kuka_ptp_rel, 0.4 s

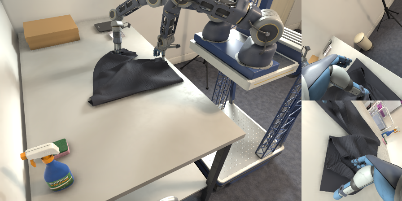R joints 58 85 10 39 16 71 -133, 602 -598 32, 0 -17 -99, 37 92 -16, 81, tips 13 -11 103, 18 88 105, 4 90 105, -11 90 103. L joints -41 66 23 102 -35 -13 -16, 409 -362 29, 0 -1 -100, 14 99 -1, 81, tips 13 10 103, 18 -89 104, 3 -89 105, -10 -90 102. Torso joints 593. Camera 995 674 743, -33 -66 -67, -89 45 -1

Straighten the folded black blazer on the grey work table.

R: PTP_REL {A1 -0.05, A2 -3.49, A3 -0.64, A4 6.64, A5 -0.58, A6 -6.42, A7 -1.08}
L: PTP_REL {A1 -0.59, A2 0.06, A3 -1.06, A4 0.41, A5 -2.23, A6 -3.56, A7 2.26}
